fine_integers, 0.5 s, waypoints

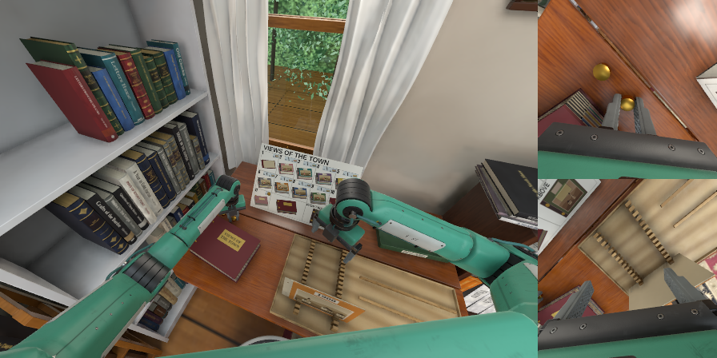R 401 -201 222, 1 0 -100, -84 -54 -1, 110. L 658 108 13, -1 0 -100, 18 -98 0, 21. Base. Head -6 45. Camera 138 19 775, 70 -9 -71, -10 -99 2
40118,-20118,22220,-27510,15054,-74,11000,65794,10834,1331,-31254,-2817,128,2073,0,0,0,-1038,7870

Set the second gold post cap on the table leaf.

40107,-20136,22249,-27506,15053,-82,11000,65777,10856,1373,-31250,-2837,124,4201,2,3,0,-1053,7900
